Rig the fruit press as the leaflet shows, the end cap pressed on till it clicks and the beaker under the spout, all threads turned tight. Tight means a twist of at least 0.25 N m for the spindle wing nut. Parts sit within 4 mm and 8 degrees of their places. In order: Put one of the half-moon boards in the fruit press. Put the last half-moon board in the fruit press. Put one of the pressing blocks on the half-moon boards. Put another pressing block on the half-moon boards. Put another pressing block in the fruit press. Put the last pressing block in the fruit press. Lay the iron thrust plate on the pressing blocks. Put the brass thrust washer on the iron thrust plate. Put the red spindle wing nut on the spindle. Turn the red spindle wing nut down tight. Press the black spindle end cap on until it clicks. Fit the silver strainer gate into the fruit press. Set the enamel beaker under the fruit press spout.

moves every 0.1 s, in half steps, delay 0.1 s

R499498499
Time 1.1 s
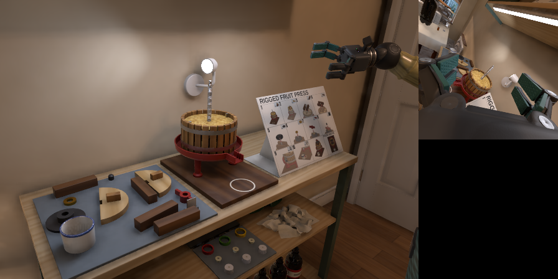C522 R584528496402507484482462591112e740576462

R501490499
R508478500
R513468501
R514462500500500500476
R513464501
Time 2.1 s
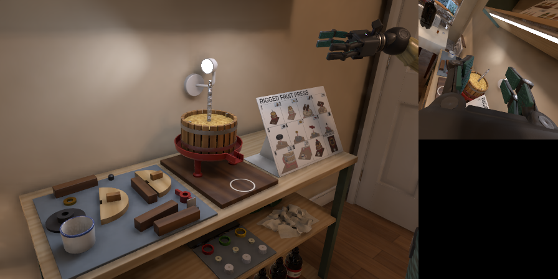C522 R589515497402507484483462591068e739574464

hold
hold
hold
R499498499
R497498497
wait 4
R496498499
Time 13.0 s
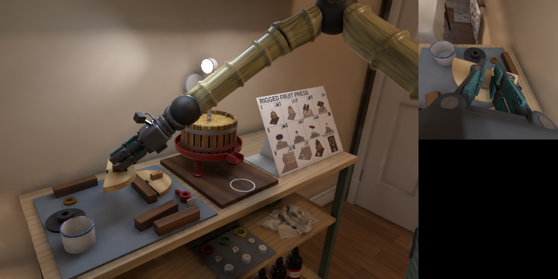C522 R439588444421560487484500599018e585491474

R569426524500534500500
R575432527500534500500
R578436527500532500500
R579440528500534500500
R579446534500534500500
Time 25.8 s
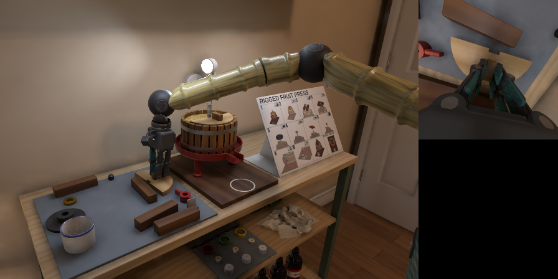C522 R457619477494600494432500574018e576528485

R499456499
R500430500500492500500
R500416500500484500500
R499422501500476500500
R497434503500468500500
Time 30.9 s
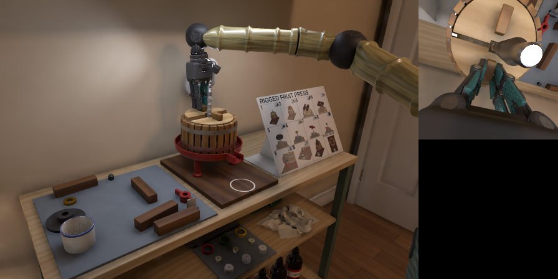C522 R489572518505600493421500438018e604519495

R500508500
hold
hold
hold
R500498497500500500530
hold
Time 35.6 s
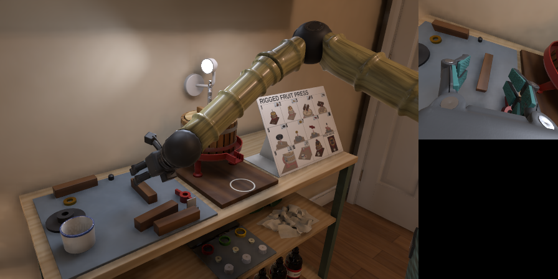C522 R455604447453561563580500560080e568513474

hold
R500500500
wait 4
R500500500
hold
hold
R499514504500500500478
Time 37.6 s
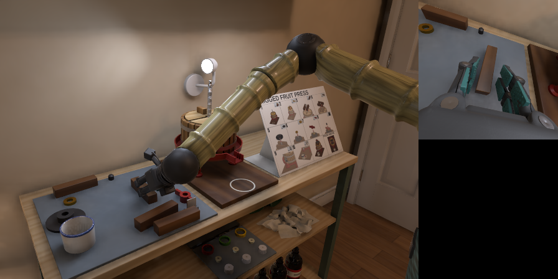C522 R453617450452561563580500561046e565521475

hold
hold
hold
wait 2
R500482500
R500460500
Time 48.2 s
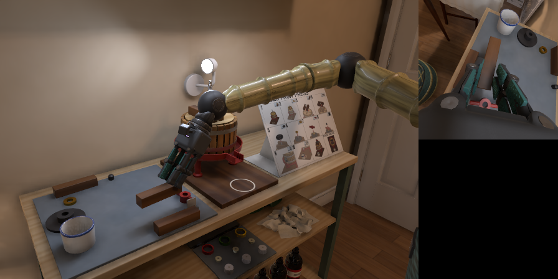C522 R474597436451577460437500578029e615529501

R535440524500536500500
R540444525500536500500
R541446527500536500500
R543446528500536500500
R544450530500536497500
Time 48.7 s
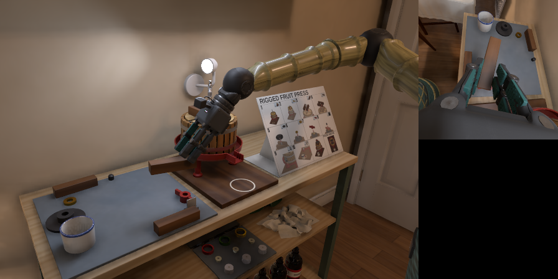C522 R485581443440577479467500595029e631513499

R545452531501538499500
R545454531500536500500
R547454535500536500500
R547456535501536499500
R545458537501538499500e544484493
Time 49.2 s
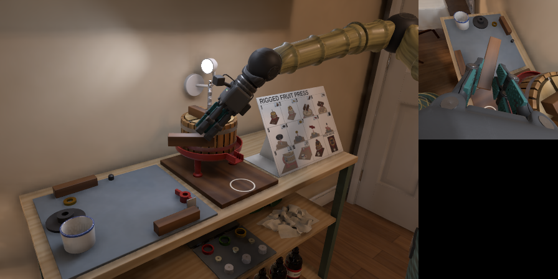C522 R498568452436577501502500600029e646503496

R548462537499538499500e544488493
R548464542499536499500e542486491
R548464542501536499500e538486490
R547466544501538499500
R547468546501538499500
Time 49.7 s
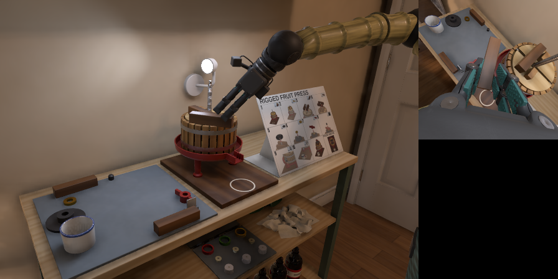C522 R510558462440577520533501595029e656501495

R547472549501536499500
R544476555501538499500
R537482559499538499500
R530488564499536499500
R512506573501534499500
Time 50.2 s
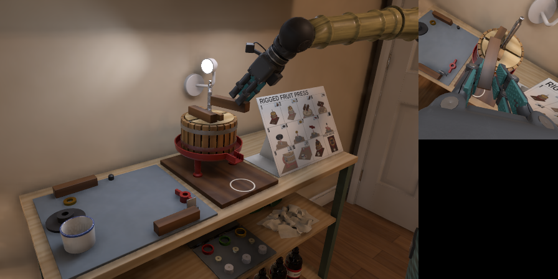C522 R523551478452578541566502575029e665499492

R489520582501530499500
R465526581501518499500
R451524572501508499500e453508510
R455516557
R468510538
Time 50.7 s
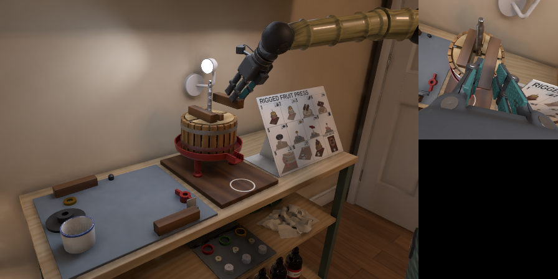C522 R517556499461578549579501561029e656499494

R485504518
hold
hold
hold
hold
hold
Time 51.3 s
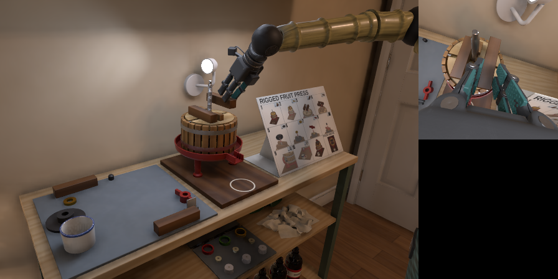C522 R514557503461578549579501562029e654500494

hold
R492510503
R484520504
R483526506
R487526504
R493522501500500500500
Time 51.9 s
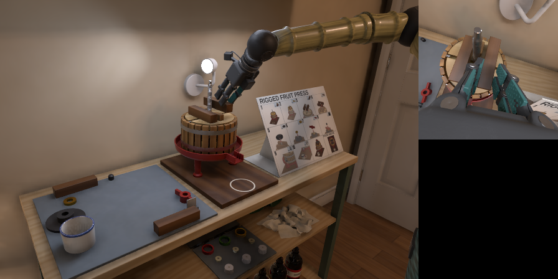C522 R511562504461578549579500562029e651501495

R497520500
R499518499
R501516499
R501510499
hold
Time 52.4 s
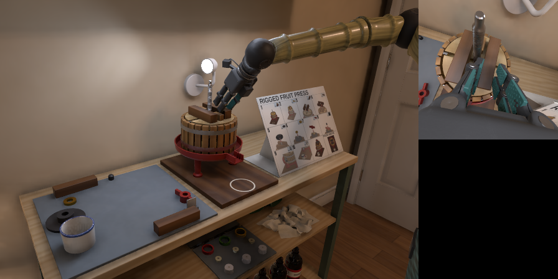C522 R510567504461578549579501562029e650502496

hold
hold
R499500499500500500512
hold
hold
hold
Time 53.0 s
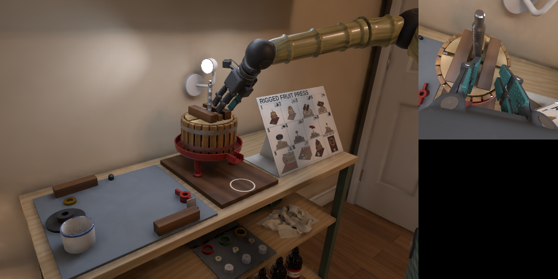C522 R510567504461578549579501562041e650502496

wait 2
R507484487
R513468473499498499500
R508452452499496499500
R493446436500494497504
R462458431499484493500
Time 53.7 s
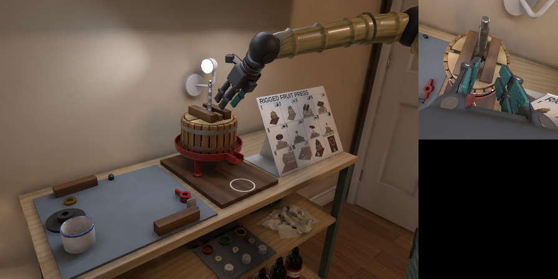C522 R512561499460578548578501563041e652499494

R433476437496474490509e436476490
R416496451494470489500e424488495
R411510462494468489505e421498495
R411518468496464490500
R409522472496464490505
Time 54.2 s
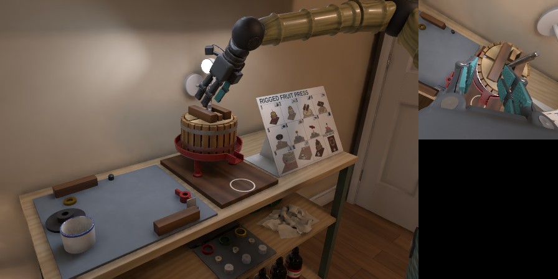C522 R493556482458584535559496581055e631494491

R411526476496464493500
R411530479496464496505
R411532482496464496500
R411534485496462496506
R411538485496462499500
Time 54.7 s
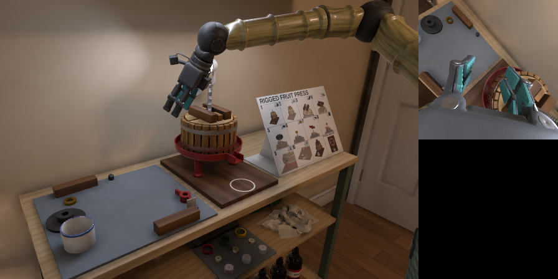C522 R468564476456588516528496596068e609501490

R412540486497464500505
R412540489497464500500
R414542490496464501504
R414544490497464503500
R415546492497464506500
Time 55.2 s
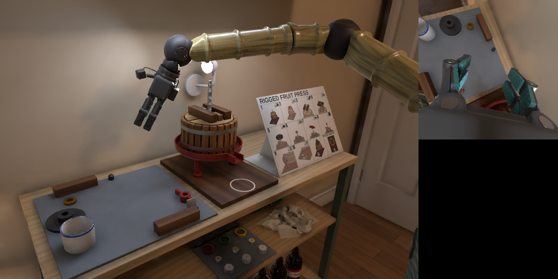C522 R444574473455589497493500600079e588516487

R417546490497464506500
R419550493497464506500
R419552493497464508500
R421554495497466508500
R421558495496466510500
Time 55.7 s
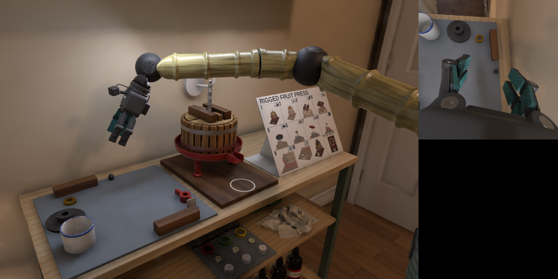C522 R422587470455586478460502591079e566536479

R422562496497466511500
R429568497499472510500
R439568496499480507500
R460560497500488506500
R480546500
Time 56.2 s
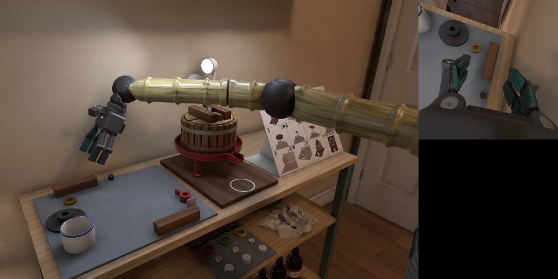C522 R403604469457582463437501577079e544555461

R493524504
hold
R499500499
hold
hold
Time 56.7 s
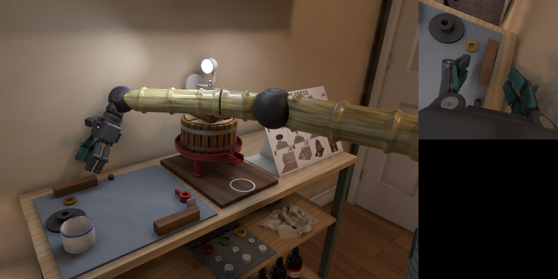C522 R401609469456582464436500577079e543557459

hold
hold
R501512499500500500479
R500524497500500500467
R499534496
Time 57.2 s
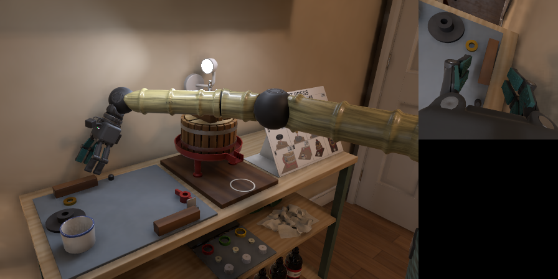C522 R401611469456582464436500577054e543558459

R496536496
R496534496
R496528496
R499516499
hold
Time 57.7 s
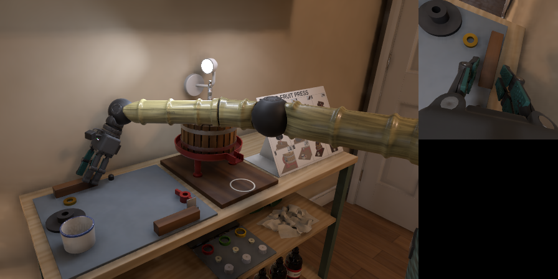C522 R400619468456582464436500577046e542562457

hold
R500498500500500500474
hold
hold
hold
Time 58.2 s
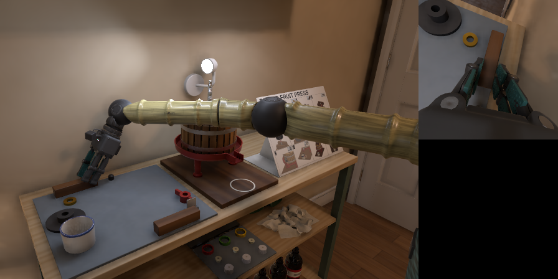C522 R400619468456582464436500577029e542563457

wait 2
R500480500
R503458500
R513430499
R527414498
R545412500
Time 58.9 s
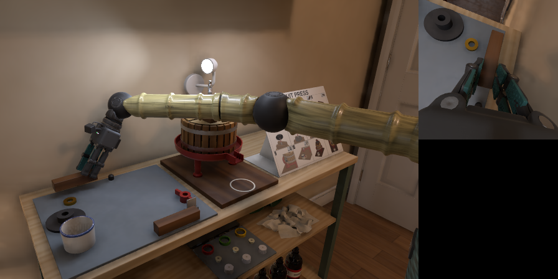C522 R402608468456582464437500577029e547555463

R561416498
R574424497
R582432497
R588440497
R589444498
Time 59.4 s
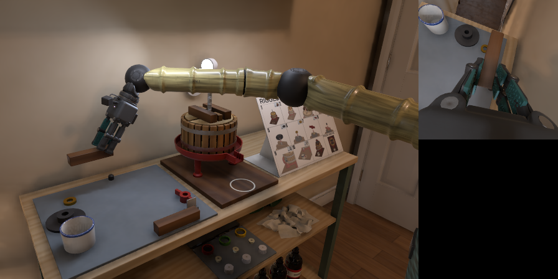C522 R421588467455582465437499578029e570542483

R592450501
R595452501499500499500
R596454502
R596456505
R596458508
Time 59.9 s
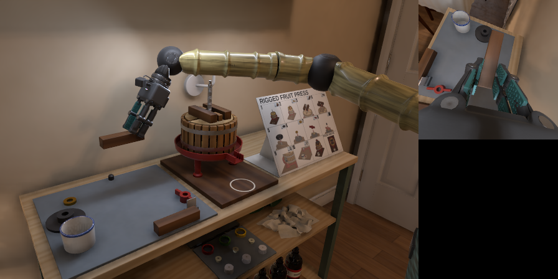C522 R447575467455582465437499578029e595534496

R596462511
R596462514499500499500
R598462518
R596464522
R596466528
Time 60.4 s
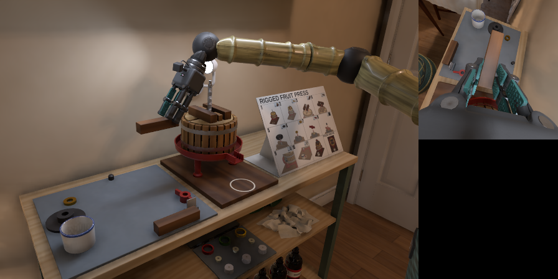C522 R473564471455582465438500578029e621530503

R595468535
R592468544499500499500
R586470552
R581474561
R572476569
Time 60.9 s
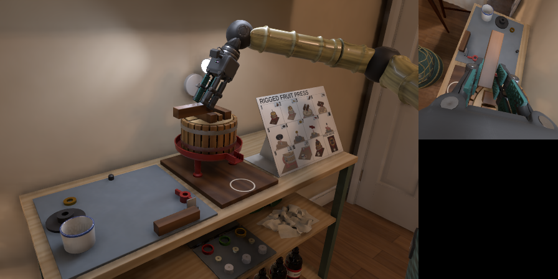C522 R498556483455582464438500578029e644531505

R564480578
R551490582
R541498580
R527508561
R516514538
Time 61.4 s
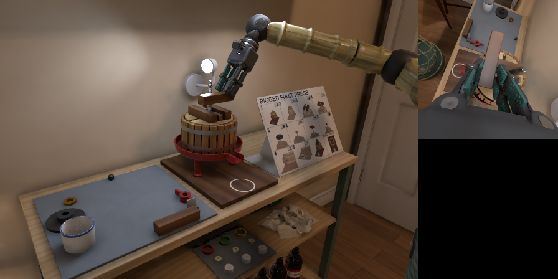C522 R513553504455582464438501578029e655533505

R506512517
hold
hold
R499498499500502500500
hold
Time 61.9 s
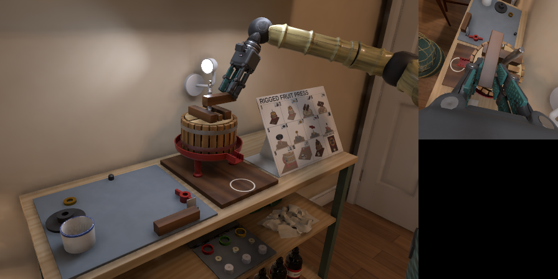C522 R514555508455582464438501579029e655533505

hold
hold
R490502499
R482508499
R482514499
R487514499
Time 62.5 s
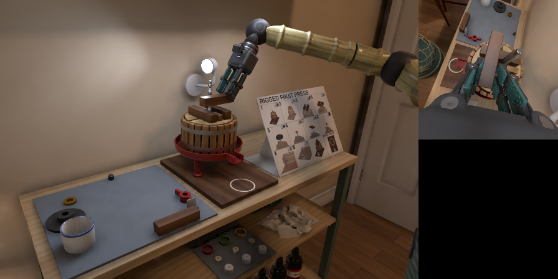C522 R511557508456582464438501579029e653533505

R496514499
R499516499
R499516499
R500514500
hold
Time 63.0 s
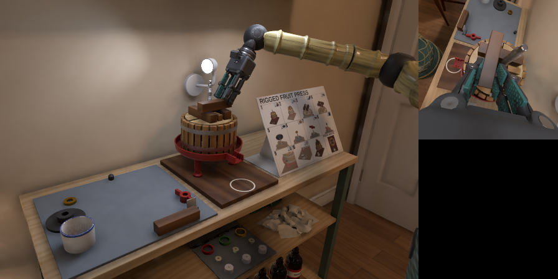C522 R511561508455582464438501579029e653535505

hold
hold
hold
R500500497500500500530
hold
hold
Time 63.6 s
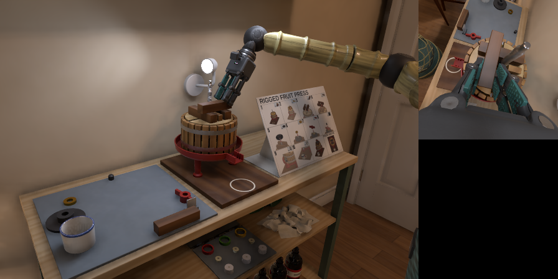C522 R511562508455582464438501579046e653535505

hold
R499498499
hold
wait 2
R513482507
R528462511
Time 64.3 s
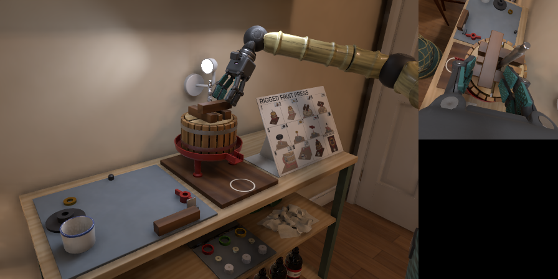C522 R512560509455582464438501579060e654535505

R545446494500506494500
R549444467499516487503
R535464442497528477500e520478494
R515488425494538469500
R497506421494544466500
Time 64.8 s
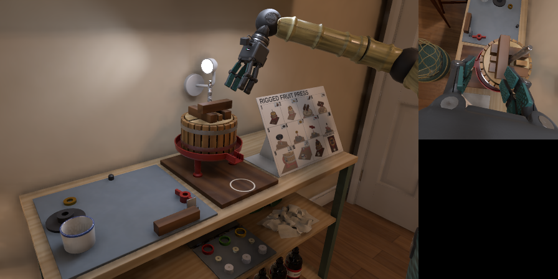C522 R521550499462588471456511589063e660529504

R490514422496548465503
R487516425498550465500
R483520429501550467500
R480522432503550469500
R479522434504552470504
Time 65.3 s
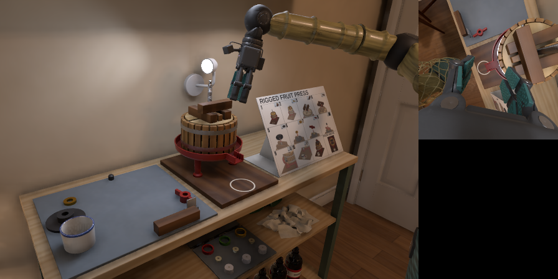C522 R518556479480597484507518598066e648517501

R476524434507552473500
R471526435510554476500
R469526435513554476500e416456476
R469528438514554477504
R466528441514554480500
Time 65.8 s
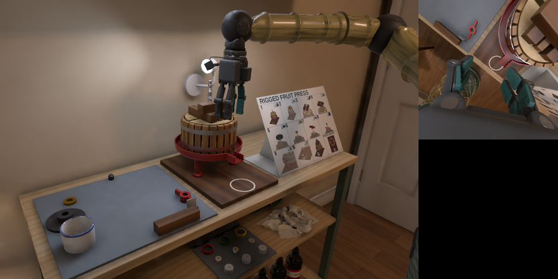C522 R510563462500600499557501582073e626504495

R464528442515554482500
R464530442520554483500
R463530444524554484504
R462530445524552487500
R460530446525552489500e398476441
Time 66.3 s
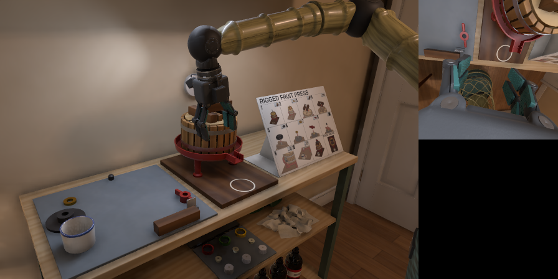C522 R500572446519597514589477540078e599492482

R460532449528550489500
R457534449530550490500
R456534448533550493500
R459534451534548494503
R459536453535546496500
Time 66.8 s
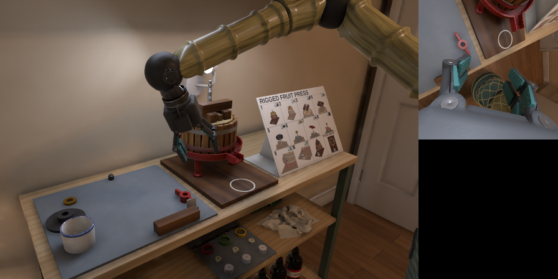C522 R489581432538588527593465486078e571488461

R456536453538546498500
R456538453540544500500e408516411
R456538456542542500500
R456542459544540501500
R456544459542538503500
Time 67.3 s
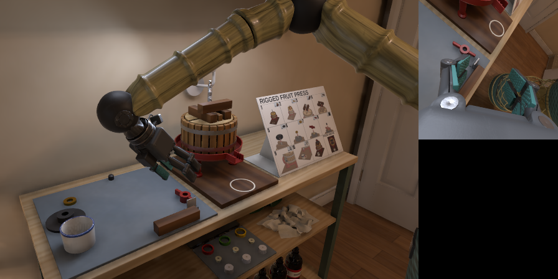C522 R478591422552576539578476442081e550491441

R457550458540534503500
R457558461534526503500
R467556470523516503500
R482546482513506501500
R494526494
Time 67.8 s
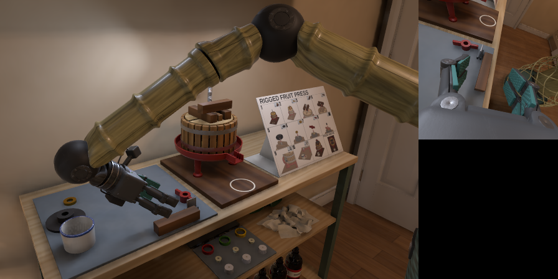C522 R467606412562564546560499420081e530507417

hold
R500500500
hold
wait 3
R501500501
hold
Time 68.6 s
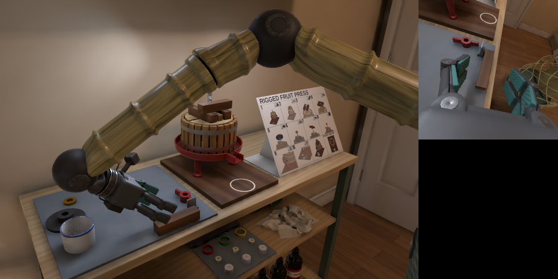C522 R467607411561564546561500420081e529507416

R501500501
hold
hold
hold
R503514503500502500477
R504530507500502500465
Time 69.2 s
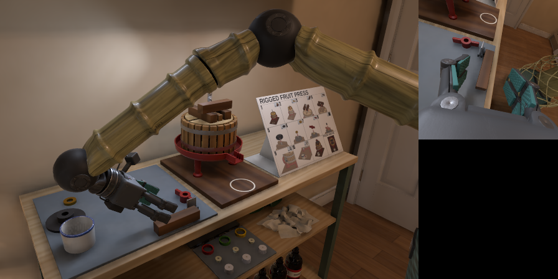C522 R467608412561564546560500420081e529508417

R507540510
R507540510
R507536507
R507530504
R504518501
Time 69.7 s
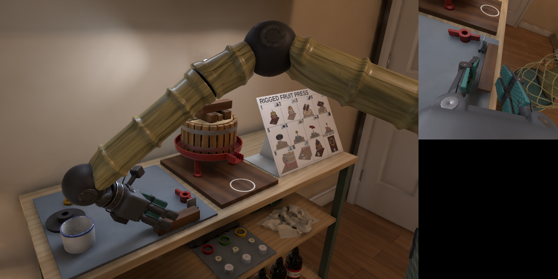C522 R469619414562564546560500420046e528513419

hold
hold
R500498500500500500474
hold
hold
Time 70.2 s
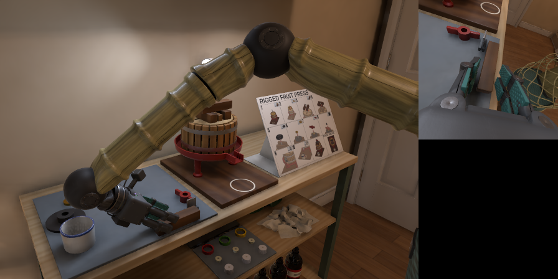C522 R469619414562564546560500420029e528514419

hold
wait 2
R500480500e507490507
R500456503
R499430510
R497414520500500500500
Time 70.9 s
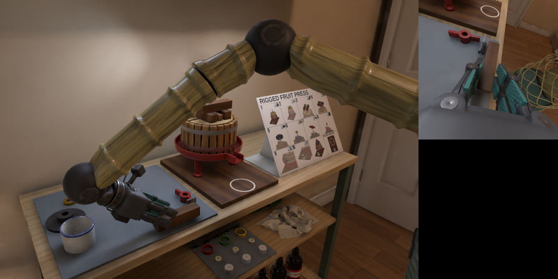C522 R469613415561564546560500420029e530508420

R492408537e524442496
R489410551e523442486
R487414561e521454496
R486420568501498499500
R485428575
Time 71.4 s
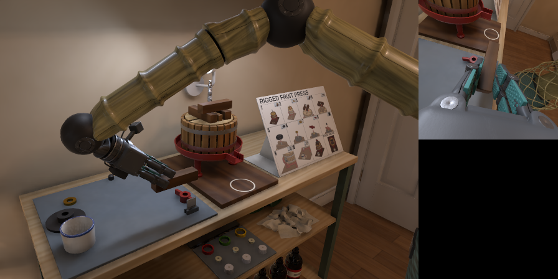C522 R467591426561564546560500420029e536496419

R486432579
R485436583e511480497
R485440586e506484491
R485442586
R486446588501496499500
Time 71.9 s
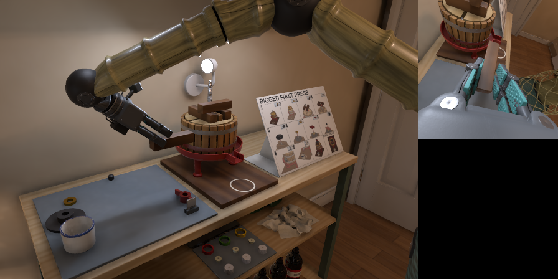C522 R462571450561564546560499420029e540492423

R488448592
R488452592
R490454595
R493458598
R500462599
